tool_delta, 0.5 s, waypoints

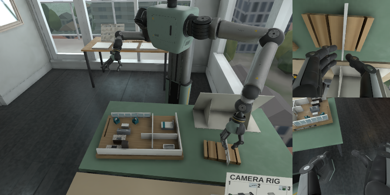R -292 648 1283, -16 70 -69, -98 0 22, 56, tips 0 -37 145, 23 98 133, 0 36 147, -23 100 132. L 429 772 591, -17 94 -30, 96 8 -28, 21, tips 0 20 144, 23 -19 146, 0 -19 146, -23 -19 146. Base. Camera 868, -2 59 81, 100 3 0

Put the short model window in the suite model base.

R500500500500500500501t500500500i500504496m500502500r500505496 L502500505500500500501t500499500i500500500m500501500r500499500 B500500500
